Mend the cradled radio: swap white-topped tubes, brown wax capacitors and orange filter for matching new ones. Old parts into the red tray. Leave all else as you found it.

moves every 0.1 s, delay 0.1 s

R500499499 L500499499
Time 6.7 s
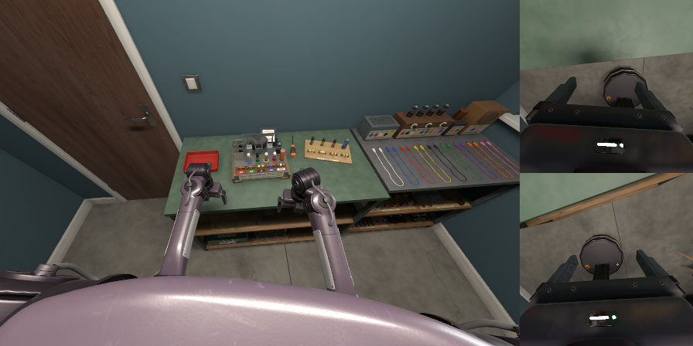C553 R539664322500600500599500490110e554628235 L451679342500600500599500490110e449627251

L500498500501500500500
L500496506503502502500
L500491514506504504500
R501500499 L500484524511507505500
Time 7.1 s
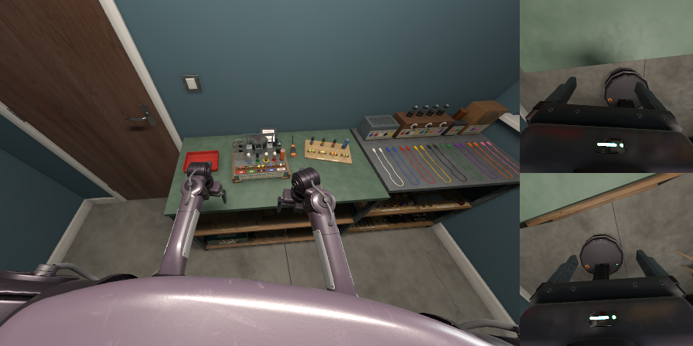C553 R538663322500600500599500490110e554627235 L450678344498600503599502487110e449627251

L503477533515510507500
L506470539518513509500
L512465542521517509500
L520461542523520509500
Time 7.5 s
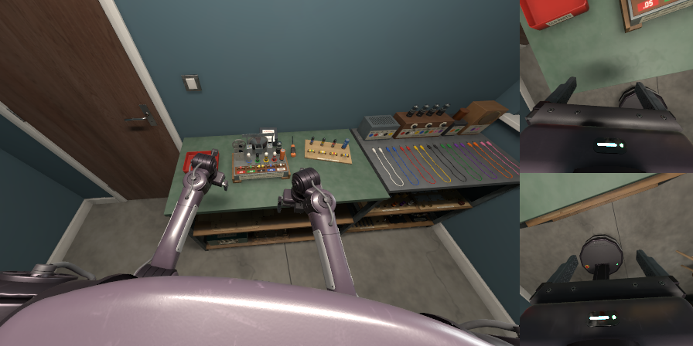C553 R539664322500600500599500490110e554627235 L452667360489595528594519473110e441626255

L529460537524524509500e466489516
L538463528523527509500e462485517
L546469516521530507500e463482516
L549479505518531505500e463479516
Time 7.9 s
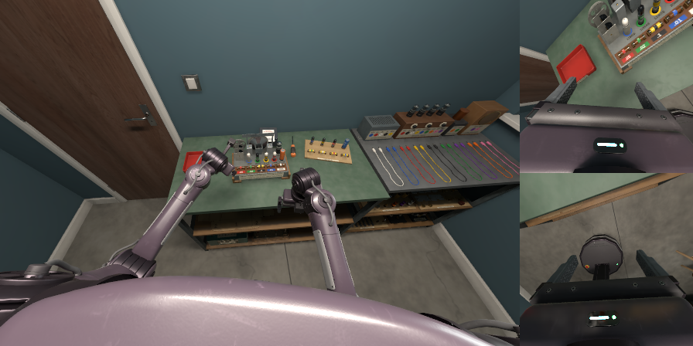C553 R539664322500600500599500490110e554628235 L467651375495578562575545451110e427621262

L545491496513530503500e462474518
L531504492508526501500e463467522
L511514493501521499500e464461523
L487523494494514497500e467457522
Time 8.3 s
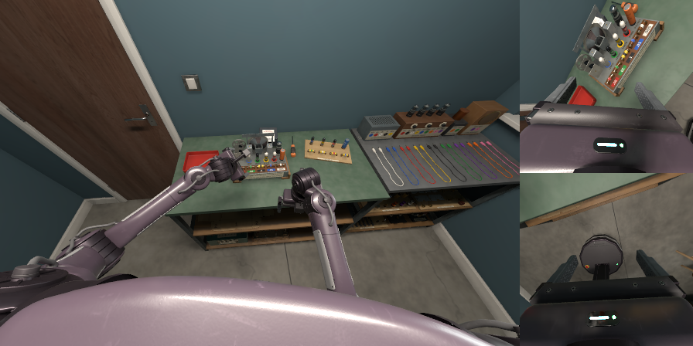C553 R539664322500600500599500490110e554628235 L483649374521566572548557433110e409609270

L464527492488507497500e468455517
L445527488484502497500e470455510
L432523484482496497500e473456504
L425518480480491497500e477460499
